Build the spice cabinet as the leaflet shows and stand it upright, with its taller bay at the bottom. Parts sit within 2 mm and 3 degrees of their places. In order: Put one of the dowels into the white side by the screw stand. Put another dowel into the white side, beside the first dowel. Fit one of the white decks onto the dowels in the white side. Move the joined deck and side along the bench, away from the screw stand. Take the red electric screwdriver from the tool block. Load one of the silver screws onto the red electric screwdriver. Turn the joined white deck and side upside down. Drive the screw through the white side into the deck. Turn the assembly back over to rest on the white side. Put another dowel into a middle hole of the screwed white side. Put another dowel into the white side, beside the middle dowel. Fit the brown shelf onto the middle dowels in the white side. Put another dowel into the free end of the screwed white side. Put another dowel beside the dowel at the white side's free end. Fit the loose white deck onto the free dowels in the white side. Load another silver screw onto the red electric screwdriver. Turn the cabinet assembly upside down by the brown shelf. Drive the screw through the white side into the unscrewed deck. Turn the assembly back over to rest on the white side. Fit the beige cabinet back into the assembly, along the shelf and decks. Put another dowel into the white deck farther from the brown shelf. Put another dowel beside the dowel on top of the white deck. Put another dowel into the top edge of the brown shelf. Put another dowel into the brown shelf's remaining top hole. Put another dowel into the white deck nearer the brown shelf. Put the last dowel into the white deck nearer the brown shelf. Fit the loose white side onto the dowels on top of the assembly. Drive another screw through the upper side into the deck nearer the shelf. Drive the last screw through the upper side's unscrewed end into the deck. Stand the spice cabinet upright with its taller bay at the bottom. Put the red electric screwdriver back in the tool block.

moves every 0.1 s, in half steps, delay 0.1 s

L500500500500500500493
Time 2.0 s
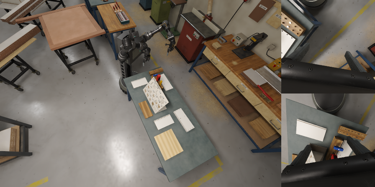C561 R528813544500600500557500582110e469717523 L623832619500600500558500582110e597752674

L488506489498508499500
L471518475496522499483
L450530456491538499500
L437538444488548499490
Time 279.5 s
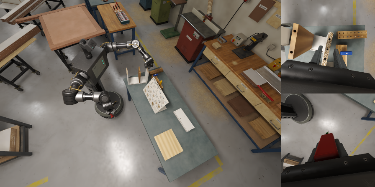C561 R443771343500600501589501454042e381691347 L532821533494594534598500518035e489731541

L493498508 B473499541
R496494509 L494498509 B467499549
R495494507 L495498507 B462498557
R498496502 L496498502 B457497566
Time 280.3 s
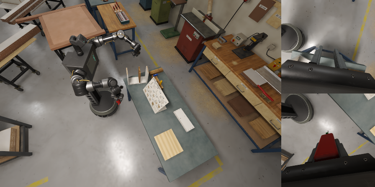C561 R454770387499600501599501487042e395691369 L471820596482594529586500551035e429730589

B444495586
B444495585
R498498499 B445495583
B447496577
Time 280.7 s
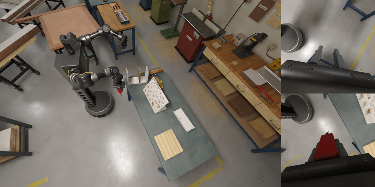C561 R453770419499600500599501512042e400691386 L417820626476594524571500570035e379730609

B449496575
B454497569
B458497564
R501500498 L503500499 B463497556
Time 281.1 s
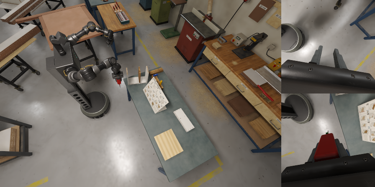C561 R446770441500600500595500530042e400691401 L373820638472594519557500582035e334730615

B468498548
L504502498 B474498536
R504500495 B481499527
L505500497 B488499519
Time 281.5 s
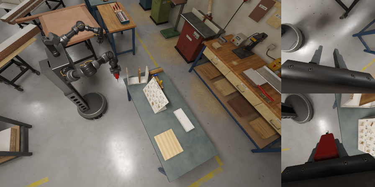C561 R438770457500600500590500543042e398691410 L339820642470594515545500589035e308731614

R504500495
L507502501 B502499505
B510499507
B519499512
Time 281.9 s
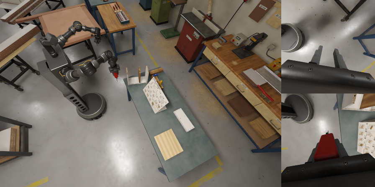C561 R438770458500600500590500544042e399691411 L338820642470594515544500590035e307731614

L500502503 B528500516
B536500521
L500504506 B543501524
B550501525
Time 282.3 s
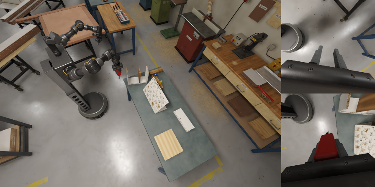C561 R448770469500600501589500546042e413691423 L342820650469594514541500591035e313731623

B556501527
R500498503 B561502528
L500500500 B565502531
B568503531
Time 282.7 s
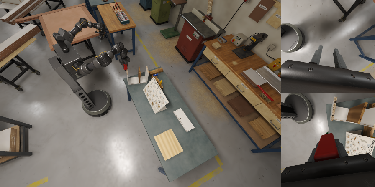C561 R467770495499600501585500552042e436691448 L349820668468594512535500594035e322731640

B570503530
B572503531
B572503529
B571503528
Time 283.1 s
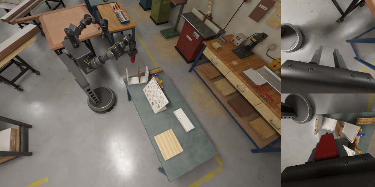C561 R491770534499600500580501560042e461691479 L356820695467594509525500597035e331731661

B569503527
B566502524
B562502523
B557502521
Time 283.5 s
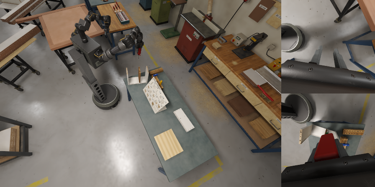C561 R506770563499600500576501566042e482691510 L361820714466594506519500598035e339731681

B551502520
R497496495 L498498497 B544502515
Le503494498 B536501512
R496494493 B529501509
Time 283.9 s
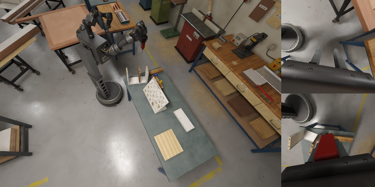C561 R517771589499600500571501570042e495691532 L363821731466594504513500599035e343730695

B521501506
B513501504
hold
hold
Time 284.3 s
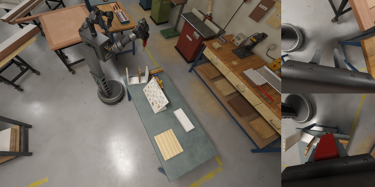C561 R521771597499600500570501571042e499691538 L365821737466594504512500599035e345730700

hold
hold
hold
hold
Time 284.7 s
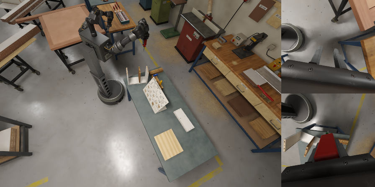C561 R520770596499600500570500571042e499691538 L365820736466594504512500599035e345730699

hold
hold
hold
hold
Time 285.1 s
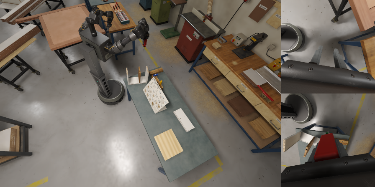C561 R521770597499600500570501571042e499691539 L365820737466594504511500599035e345730699

hold
B500500500 E496500
E477500
E447500
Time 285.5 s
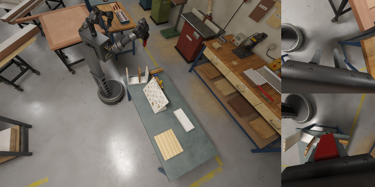C561 R520770597499600500570500571042e499691538 L365820737466594504511500599035e345730699

E418500
E404500
E413500
E442500
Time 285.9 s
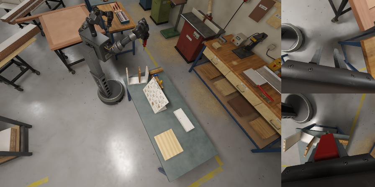C561 R520770597499600500570500571042e499691538 L365820737466594504511500599035e345730699

hold
hold
hold
hold
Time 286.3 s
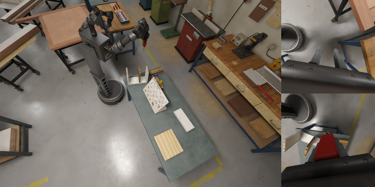C561 R520770597499600500570500571042e499691538 L365820737466594504511500599035e345730699

hold
hold
R517520485498508506500
R537546470497518512500
R558574454495526518500
